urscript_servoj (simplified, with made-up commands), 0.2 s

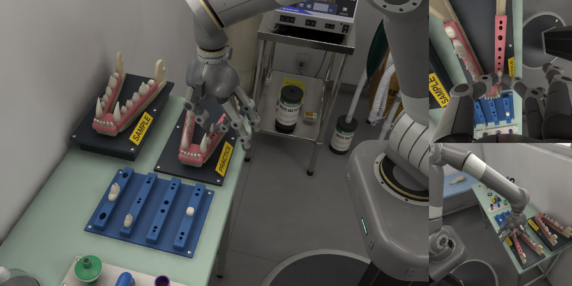R joints -32 29 -68 119 13 68 133, 447 -181 94, -6 3 -100, -90 42 6, 5, tips 0 -17 176, 30 95 176, 0 12 178, -30 95 176. Torso joints 705. Base. Camera 480 554 746, -4 -72 -70, -100 1 5
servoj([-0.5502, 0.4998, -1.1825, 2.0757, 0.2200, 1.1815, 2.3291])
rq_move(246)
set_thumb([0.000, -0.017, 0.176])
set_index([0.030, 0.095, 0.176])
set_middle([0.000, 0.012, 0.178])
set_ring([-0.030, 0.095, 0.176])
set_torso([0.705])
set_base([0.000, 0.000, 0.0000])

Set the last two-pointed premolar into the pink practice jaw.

servoj([-0.5358, 0.5101, -1.1727, 2.0747, 0.2273, 1.1895, 2.3269])
rq_move(255)
set_thumb([0.000, -0.008, 0.172])
set_index([0.030, 0.094, 0.177])
set_middle([0.000, -0.002, 0.172])
set_base([0.000, 0.000, -0.0001])
